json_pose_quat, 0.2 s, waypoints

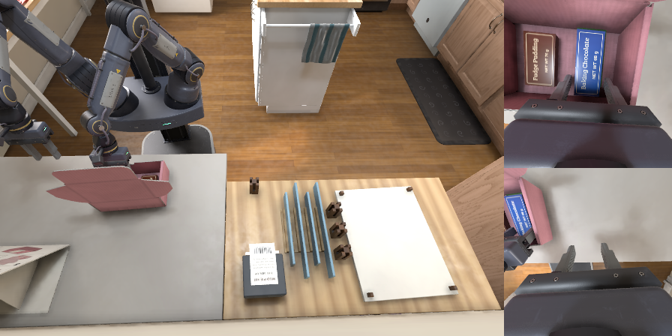R 433 -273 151, 17 -2 -99, -8 -100 0, 49. L 491 -84 39, 36 -3 -93, -8 -100 0, 62. Base. Camera 996 295 839, -50 11 -86, 18 98 2
{"right": {"position": [0.433, -0.273, 0.151], "rotation": [0.004, 0.995, -0.042, 0.086], "gripper": 0.049}, "left": {"position": [0.491, -0.084, 0.039], "rotation": [0.008, 0.982, -0.041, 0.186], "gripper": 0.062}, "base": [0.000, 0.000, 0.000]}

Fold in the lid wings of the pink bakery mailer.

{"right": {"position": [0.435, -0.272, 0.153], "rotation": [0.005, 0.996, -0.027, 0.085]}, "left": {"position": [0.491, -0.084, 0.046]}}
